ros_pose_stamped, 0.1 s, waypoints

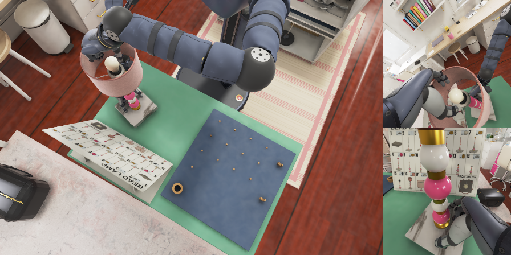R 548 42 43, -14 56 -81, 97 23 -1, 57, tips 15 -1 125, 15 97 125, 6 43 75, -10 41 66, -22 39 59. L 547 58 434, 0 0 -100, -56 83 0, 60, tips 17 -9 124, 23 -84 126, 6 -85 125, -10 -41 62, -21 -39 56. Base. Camera 602 554 1081, -18 -24 -95, -80 60 0
right_pose: {position: {x: 0.5483, y: 0.0421, z: 0.0434}, orientation: {x: -0.592, y: -0.746, z: -0.185, w: 0.242}}
right_gripper: {position: 0.0565}
right_thumb: {thumb_x: 0.0146, thumb_y: -0.0015, thumb_z: 0.1247}
right_index: {index_x: 0.0148, index_y: 0.0967, index_z: 0.1253}
right_middle: {middle_x: 0.0062, middle_y: 0.0434, middle_z: 0.0746}
right_ring: {ring_x: -0.0098, ring_y: 0.0407, ring_z: 0.0662}
right_little: {little_x: -0.0216, little_y: 0.0392, little_z: 0.0592}
left_pose: {position: {x: 0.5475, y: 0.0584, z: 0.4338}, orientation: {x: -0.293, y: 0.956, z: -0.001, w: 0.001}}
left_gripper: {position: 0.0604}
left_thumb: {thumb_x: 0.0166, thumb_y: -0.0090, thumb_z: 0.1242}
left_index: {index_x: 0.0233, index_y: -0.0842, index_z: 0.1255}
left_middle: {middle_x: 0.0056, middle_y: -0.0845, middle_z: 0.1254}
left_ring: {ring_x: -0.0100, ring_y: -0.0406, ring_z: 0.0624}
left_little: {little_x: -0.0213, little_y: -0.0395, little_z: 0.0565}
base: {forward: 0.0000, left: 0.0000, turn_left: 0.000}

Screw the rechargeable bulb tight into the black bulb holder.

right_pose: {position: {x: 0.5507, y: 0.0393, z: 0.0455}, orientation: {x: -0.592, y: -0.748, z: -0.187, w: 0.235}}
right_gripper: {position: 0.0477}
right_thumb: {thumb_x: 0.0040, thumb_y: 0.0053, thumb_z: 0.1241}
right_index: {index_x: 0.0141, index_y: 0.0939, index_z: 0.1259}
right_middle: {middle_x: 0.0062, middle_y: 0.0434, middle_z: 0.0747}
right_ring: {ring_x: -0.0098, ring_y: 0.0407, ring_z: 0.0664}
right_little: {little_x: -0.0214, little_y: 0.0392, little_z: 0.0592}
left_pose: {position: {x: 0.5438, y: 0.0624, z: 0.4550}, orientation: {x: -0.278, y: 0.961, z: 0.000, w: 0.000}}
left_gripper: {position: 0.0607}
left_thumb: {thumb_x: 0.0162, thumb_y: -0.0089, thumb_z: 0.1242}
left_index: {index_x: 0.0232, index_y: -0.0852, index_z: 0.1255}
left_middle: {middle_x: 0.0056, middle_y: -0.0846, middle_z: 0.1255}
left_ring: {ring_x: -0.0099, ring_y: -0.0408, ring_z: 0.0639}
left_little: {little_x: -0.0213, little_y: -0.0395, little_z: 0.0580}
base: {forward: 0.0002, left: -0.0001, turn_left: 0.000}
